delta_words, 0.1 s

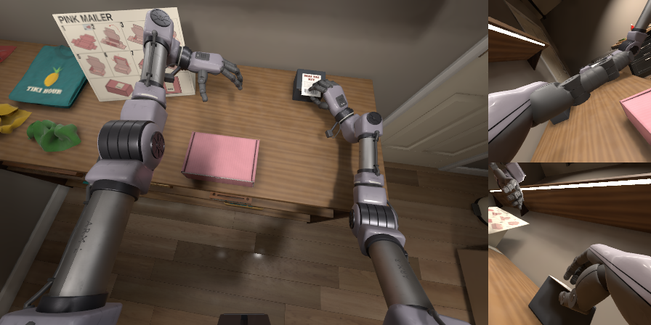R 274 586 524, -44 53 73, -27 -85 46, 22, tips 15 29 124, 22 65 125, 5 65 125, -12 65 122, -32 67 109. L -62 491 456, 41 91 -10, -91 41 -7, 56, tips 122 -26 45, 25 -97 126, 5 -98 125, -15 -97 122, -38 -96 106. Base. Head 0 69. Camera 1526, 0 93 36, 100 0 0

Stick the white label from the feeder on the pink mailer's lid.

R right 0 tipaway 0 close 3t500503500i500498500m500497500r500497500l500497500 L right 0t500500500i500499500m500500500r500500500l500500500 B500500500
